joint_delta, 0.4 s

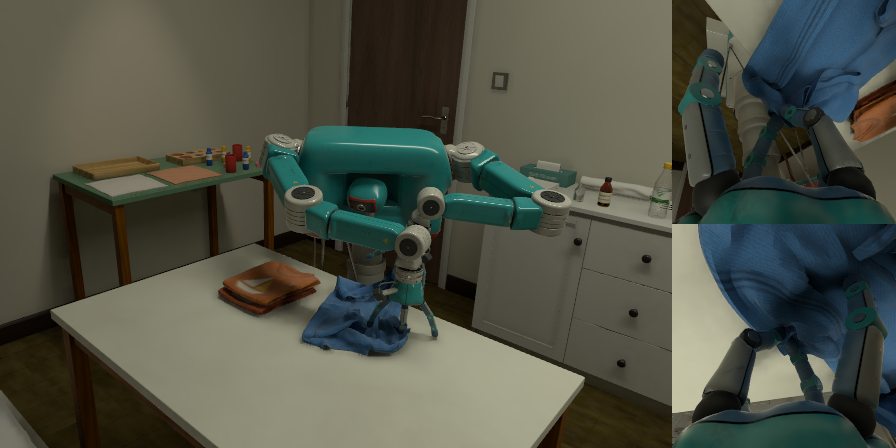R joints 83 1 -70 53 73 -89 -105, 486 64 16, 2 -4 -100, -99 15 -2, 0, tips 0 -6 123, 75 0 122, 0 7 122, -76 0 122. L joints 71 45 -68 129 -99 74 69, 307 61 73, -6 -33 -94, 89 -44 9, 0, tips 0 4 123, 76 0 121, 0 -8 121, -85 0 118. Torso joints 372. Base. Camera 1594 -90 655, -94 -1 -33, -2 100 3

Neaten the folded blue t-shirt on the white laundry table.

R515502511503507485502499t500521484i501500500m500471478r500500500 Lt500477483i500500500m500527479r499500500
